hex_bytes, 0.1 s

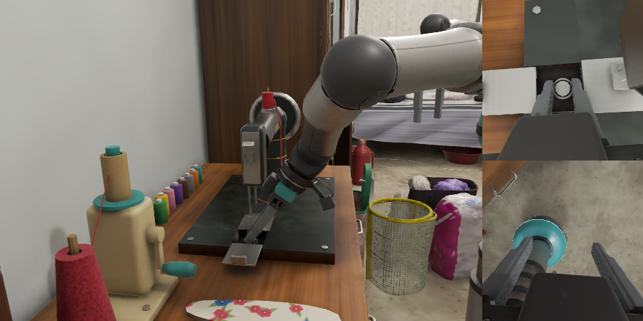R 496 195 1080, 0 100 0, 84 0 54, 80. L 6 369 761, -57 82 10, 20 1 98, 23. Camera 396, -1 27 96, 100 4 0

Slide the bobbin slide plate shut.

8008008008008008000008217FA7BA800800800B65
